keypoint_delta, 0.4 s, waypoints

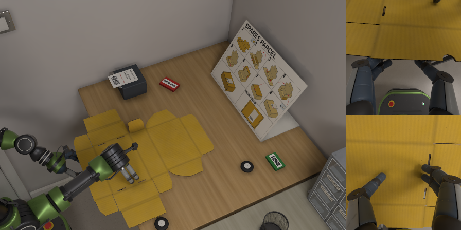R -170 1340 809, 25 96 12, 53 -4 -85, 76, tips 0 -47 145, 12 46 147, -12 47 147. L -357 1389 856, 69 67 28, 38 0 -92, 47, tips 0 33 146, 12 -32 146, -12 -32 146. Base. Camera 2121, 0 78 63, 100 0 0

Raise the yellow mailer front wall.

R499502499497499504502500496t500500501i500500500m500502501 L525424500491510524463514519t500500499i500500500m500500500 B500500500
